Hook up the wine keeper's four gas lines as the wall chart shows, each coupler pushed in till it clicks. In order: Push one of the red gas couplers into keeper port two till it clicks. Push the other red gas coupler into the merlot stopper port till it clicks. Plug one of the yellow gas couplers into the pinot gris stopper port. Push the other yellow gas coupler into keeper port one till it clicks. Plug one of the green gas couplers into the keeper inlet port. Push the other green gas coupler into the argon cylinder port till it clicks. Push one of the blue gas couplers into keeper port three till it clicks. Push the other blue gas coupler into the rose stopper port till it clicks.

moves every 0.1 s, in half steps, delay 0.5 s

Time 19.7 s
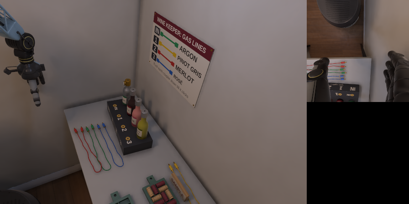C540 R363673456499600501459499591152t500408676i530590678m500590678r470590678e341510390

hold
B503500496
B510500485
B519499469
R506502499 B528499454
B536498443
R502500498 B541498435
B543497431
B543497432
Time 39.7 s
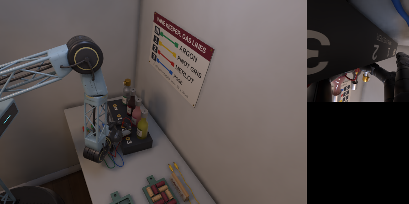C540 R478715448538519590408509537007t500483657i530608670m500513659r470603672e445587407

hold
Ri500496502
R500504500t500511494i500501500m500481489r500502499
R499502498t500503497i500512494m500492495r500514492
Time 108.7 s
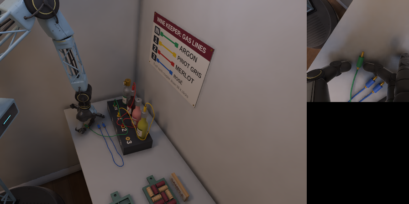C540 R422736455497600503543499590037t500468658i530619662m500528660r470621660e400554437

R494498510507510504500m500496500
R496500509505508505500t500505500m500495500
R498506507t500506500m500495500
R499510502502502499500
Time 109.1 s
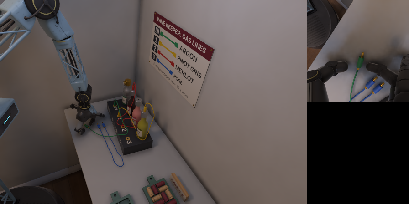C540 R422736455496600504543498590043t500464657i530621661m500531660r470624657e400554437

hold
Rt500503501m500497500
Rm500495500
hold
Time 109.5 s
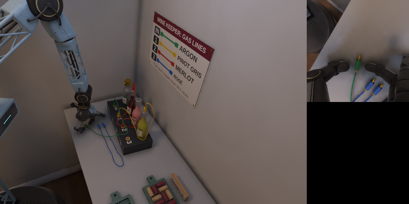C540 R421736457494600507548496588032t500470657i530621661m500525660r470624657e405554433

Rt500503501m500495500
Rt500504501m500495500
Rm500495500
Rt500504501m500495500
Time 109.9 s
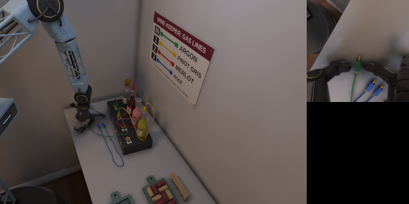C540 R420737457495600507549496587026t500472657i530621661m500522660r470624657e405554433

Rt500504501m500495500
Rt500504501m500495500
Rt500504501m500495500
Rt500500501m500499500
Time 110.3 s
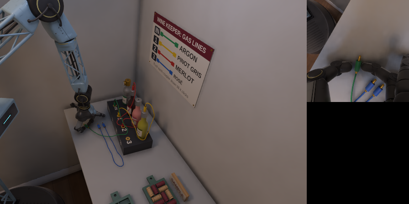C540 R420737457495600507549496587017t500475657i530621661m500515660r470624657e405554433

Rt500504498i500502498m500492495r500498502
Rt500509495i500498501m500485490r500495504
Rt500512494i500495504m500480487r500493506
Ri500493505m500482489r500492506
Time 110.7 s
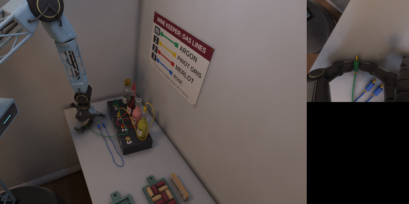C540 R420736457495600508549496587010t500478657i530621661m500511660r470624657e405554433

Rt500513495i500495504m500481489r500492506
Ri500497502r500492506
Rt500513494i500497502r500492505
Rr500492505
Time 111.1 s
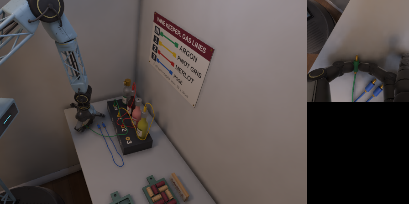C540 R421737457495600508549496587006t500479656i530615665m500509658r470620660e405554433

R499500498r500492505
R499484496r500492505
R503466495499496502500
R515452496504484499500r500493504
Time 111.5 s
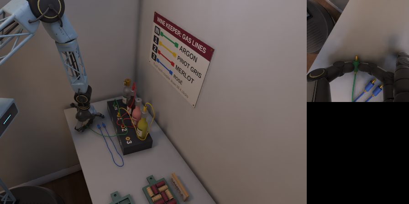C540 R421737457495600509549495587006t500480657i530610669m500509659r470615664e407554432

R529444498509468493500r500494504
R543440505509454479500r500494504
R551436513509448464500r500494503
R554432522507448452500r500493504
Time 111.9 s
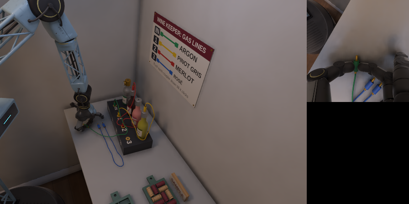C540 R421732457495599509547494588006t500480657i530605672m500509659r470606670e405551431

R559428527510454445500
R560422535511462441500e459460487
R559418540512470439500
R558416544512476439500
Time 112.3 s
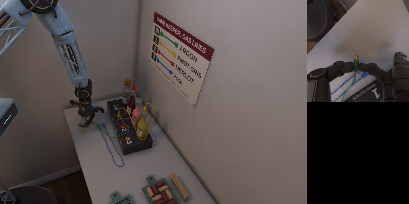C540 R431719459509598516514483598006t500480657i530605672m500509659r470599674e404541421

R557414548512482439500
R558410552512488439500
R557410555512492439500e457506539
R555410557512494439500
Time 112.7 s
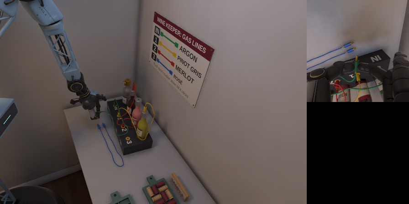C540 R442705465537589528483477596006t500480657i530605672m500509659r470595676e396532418

R555410557510498439500
R555410564510500439500
R556412565508502440500
R555422564507504442500
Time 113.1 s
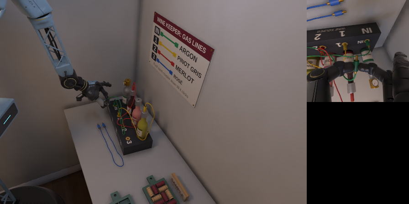C540 R455686476566564539464481591006t500480657i530605672m500509659r470595676e387531423

R552434560505506451500
R547456556501508465500
R540480545498510478500t500514494m500479488r500499500
R528508527499508488500
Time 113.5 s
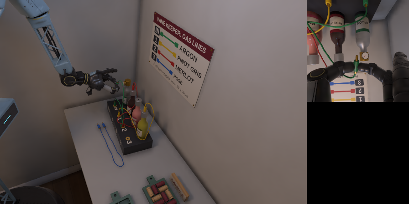C540 R467667489585531544457492590006t500480657i530605672m500509659r470595676e380536432

R516524512
R507520502
hold
hold
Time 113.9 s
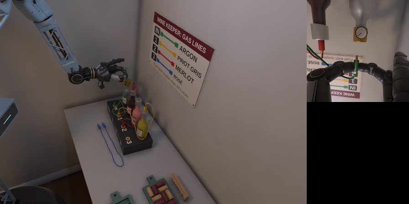C540 R477657500592508539460502592005t500480657i530605672m500509659r470595676e378544442

Rt500515492i500503498m500478486
hold
R499500498
hold
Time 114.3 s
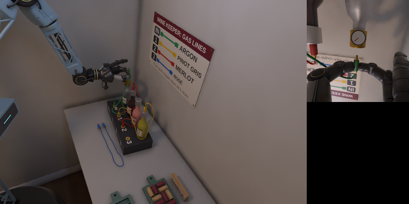C540 R479660502592506538462503592005t500480658i530605672m500509660r470594676e379549445

hold
hold
hold
hold
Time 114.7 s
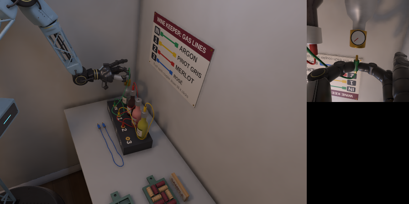C540 R479660501592506538462503592005t500481658i530605672m500509660r470594676e379549445

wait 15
R499508498
R498514499
R498520499
R498518499
R499514498
R499510498
R500508500
R500508500
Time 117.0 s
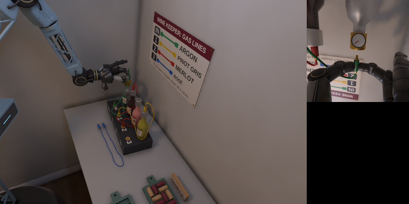C540 R478662501592506538462503592005t500481658i530605672m500509660r470594676e380551446

R500506500
R499506498
hold
hold
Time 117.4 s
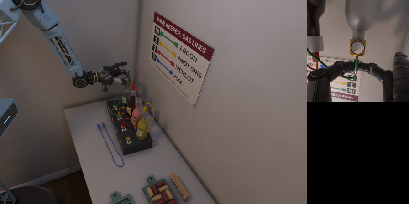C540 R478665501592506538462503592005t500481658i530605672m500509660r470594676e380553447

hold
R500508500
R500514500
R502518499
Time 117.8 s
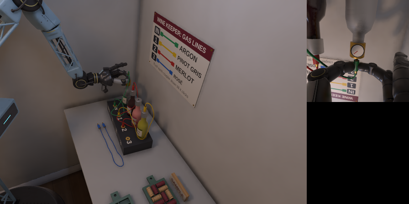C540 R478666501592506538462503592005t500481658i530605672m500509660r470594676e380554448

R502516499
R500518500
R501520502
hold
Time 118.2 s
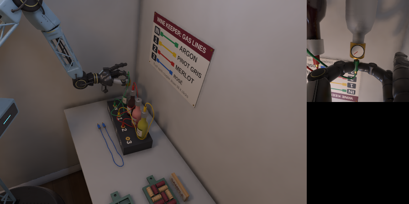C540 R478667501592506538462503592005t500481658i530605672m500509660r470594676e381555448

hold
hold
R500512500
R500508500t500513493i500505497m500481488r500503499
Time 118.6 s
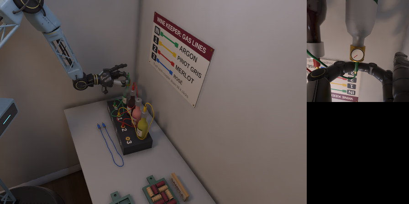C540 R478669501592506538462503592005t500481658i530605672m500509660r470594676e381557449

R499502498t500505497i500505496m500493494r500514493
R500500500t500497499i500512491m500508499r500523486
Rt500494500m500513500r500522486
R500500500t500494500i500512491m500514500r500516489
Rt500494501i500510492m500510501r500510492
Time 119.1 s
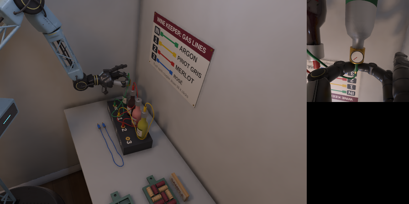C540 R478669501592506538462503592005t500481658i530606672m500509660r470594676e381557449

Rt500497500m500504500r500506495
Rt500499500
Rm500499500
R499500498t500499500m500501500r500501499
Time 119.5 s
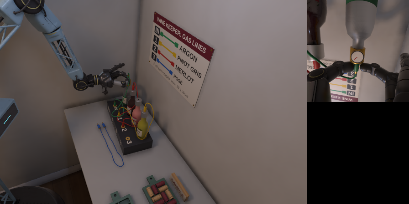C540 R478669501592506538462503592020t500477658i530618663m500520660r470618662e381556449

R486496494t500496500m500504500
R469492486t500492500m500508500
R450490477496500507500t500489501m500510501
R439494467490498517500t500488507m500512507
R436504456479490529500t500488512m500512512
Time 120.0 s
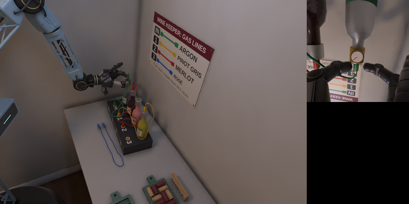C540 R478669501592506538462503592026t500474657i530624657m500524660r470624657e381556449

R435520445469480538500t500490513m500506510
R439530438460468542500m500505507
R445534436455460541500t500497504
R449536435451454539500t500498502m500502502
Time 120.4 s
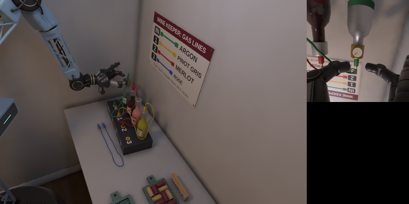C540 R471668498592510538461504592042t500466658i530624657m500532660r470625657e377549446

R453540436449452535500t500500499
R458542437448452531500t500501498
R461542436447450527500t500503498
R464540439449448525500t500501499
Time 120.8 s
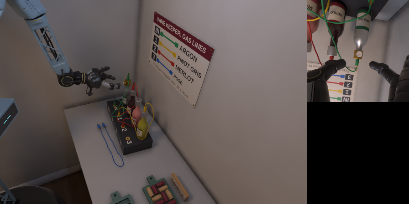C540 R458673488579541547445512582064t500455671i530624657m500542672r470625657e377532430

R469540440452450522500
R477538446455452519500
R480538452459454516500
R486536456464456514500
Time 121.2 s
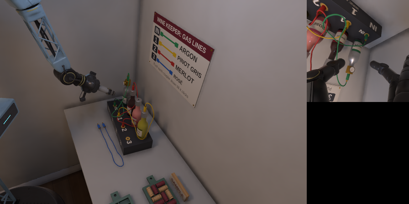C540 R447682475551572548418522553066t500454672i530624657m500544674r470625657e381522415

R489534460468458513500
R494532462470458512500
R494536464473456514500
R496542464475452515500
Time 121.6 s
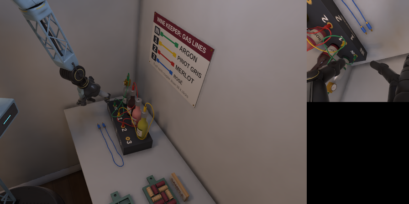C540 R440691462523592532403522509065t500455671i530624657m500543674r470625657e392521404

R498550463478446517500
R501560465484444517500
R502566470490448517500
R504566478494458514500
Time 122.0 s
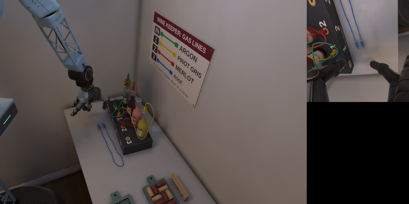C540 R437698454508598517404512475065t500455671i530624657m500543674r470625657e408527395

R503560489496468509500
R501550496497480505500
R499536498498490501500
R499518498
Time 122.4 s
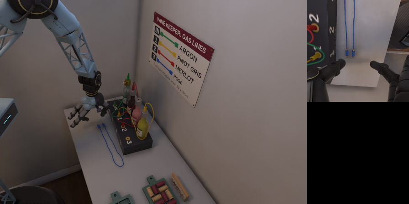C540 R437708448495600506418499443065t500455671i530624657m500543674r470625657e427540386

hold
hold
R506512498
R510526499502502499500
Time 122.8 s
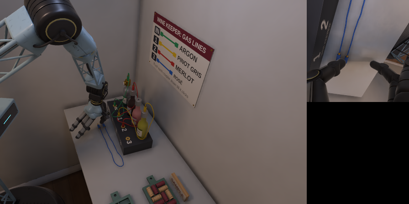C540 R437720445488599501431493428065t500455671i530624657m500543674r470625657e436551386

R512538499
R508538500
R504534499
R502526499
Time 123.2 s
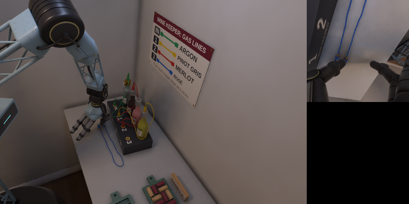C540 R437721445489599501432493427065t500455671i530624657m500543674r470625657e436552387

R499518498
R498510499
R491506496
R483504492
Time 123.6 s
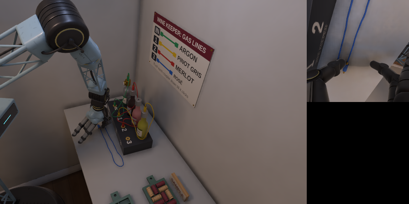C540 R439729445488599502431493428065t500455671i530624657m500543674r470625657e439558390

R473504487t500500501
R470504481
R472504483
R475502486t500504497m500498497
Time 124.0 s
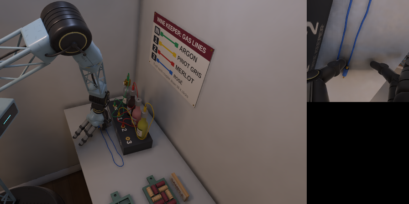C540 R439731445489599502431494428066t500454671i530624657m500543674r470625657e439559391

R488490493t500505499m500495499r500499501
R499476504t500509498i500497503m500489498r500494505
R503470526501496502500t500514496i500494505m500481495r500493506
R494478547503492503500t500514496i500491508m500480494r500492506
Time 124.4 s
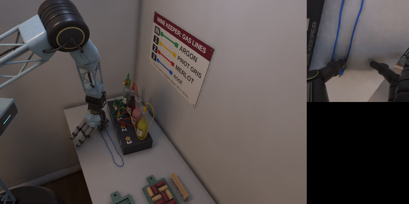C540 R435731443490599503431495428068t500452672i530624657m500543674r470625657e437556393

R492492554505492503500t500498496i500503497m500506496r500504497
R496500545504494501500t500496493m500510494
R497502526504496501500t500498491m500508493
Rt500504493m500497494r500502498
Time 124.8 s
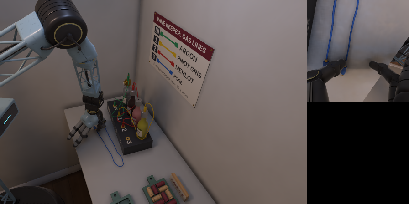C540 R433728442489599502431494428055t500458670i530623658m500536672r470622659e436554392

Rt500507497m500492497
R499500498500500500500t500506500m500497499
Rm500496500
Rt500498501m500496499r500503497
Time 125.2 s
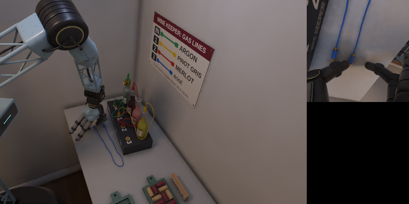C540 R432727453488599504435495424046t500464661i530624658m500533663r470624657e437557393

R500502492502504499500t500495505m500500503
R498504484504506501500t500489511m500510510
R496504478504508501500t500487512m500517513r500504496
R496504478506510500500m500515510
